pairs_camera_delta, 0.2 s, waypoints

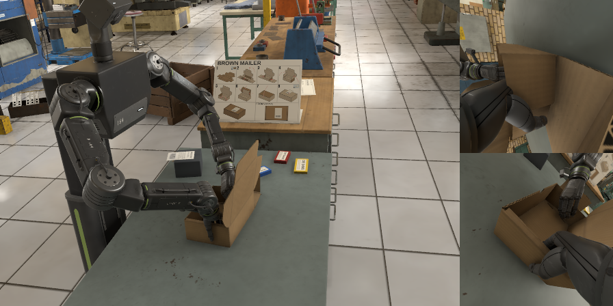R -57 271 1466, 1 97 26, 30 -25 92, 6, tips 11 33 104, 17 51 106, 1 51 108, -11 50 102, -24 54 92. L 36 178 1663, 68 73 5, 47 -49 73, 18, tips 12 -22 104, 17 -52 105, 3 -52 105, -10 -53 102, -23 -54 92. Base. Camera 900, -6 -90 -43

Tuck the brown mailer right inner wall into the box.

R: position x=+1 y=+0 z=+0 rotation rx=-0.1 ry=-0.1 rz=+0.0 grip=-6 thumb thumb_x=+0 thumb_y=+11 thumb_z=-4 index index_x=+0 index_y=-10 index_z=-3 middle middle_x=+0 middle_y=-2 middle_z=-1 ring ring_x=+0 ring_y=+0 ring_z=+0 little little_x=+0 little_y=+0 little_z=+0 | L: position x=+3 y=+4 z=+2 rotation rx=-0.4 ry=+0.8 rz=-0.4 grip=-2 thumb thumb_x=+0 thumb_y=-2 thumb_z=+0 index index_x=+0 index_y=+0 index_z=+0 middle middle_x=+0 middle_y=+0 middle_z=+0 ring ring_x=+0 ring_y=+0 ring_z=+0 little little_x=+0 little_y=+0 little_z=+0 | base forward=+0 left=+0 turn_left=+0.0
